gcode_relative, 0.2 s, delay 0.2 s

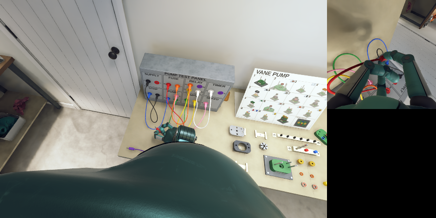R 370 130 955, 34 70 -63, 27 57 78, 20, tips 0 29 105, 13 7 150, -10 6 148. Base. Head 18 61. Camera 93 21 1713, 47 16 -87, 32 -95 0

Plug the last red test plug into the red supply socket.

G91 G1 X11.7 Y15.3 Z19.0 A0.2 B-0.1 C-7.8 S5.6
